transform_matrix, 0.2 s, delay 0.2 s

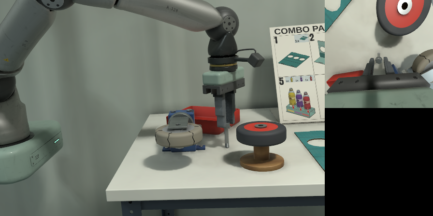R 636 -52 68, 0 0 -100, -56 -83 0, 28. Camera 599 -936 304, -12 97 -22, 99 11 -8
matrix: 0.829 -0.559 -0.001 0.636 -0.559 -0.829 0.000 -0.052 -0.001 0.001 -1.000 0.068; gripper: 0.028

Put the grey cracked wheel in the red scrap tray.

matrix: 0.826 -0.563 -0.001 0.635 -0.563 -0.826 0.000 -0.052 -0.001 0.001 -1.000 0.089
